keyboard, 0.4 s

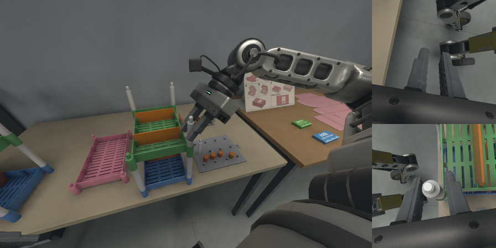R 6 209 242, -58 77 -27, -42 0 91, 28. L -294 315 40, 55 82 15, 26 0 -97, 16. Base. Head -30 37. Camera 471, 0 61 80, 100 0 0

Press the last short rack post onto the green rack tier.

R> d32 r9 w26 e4
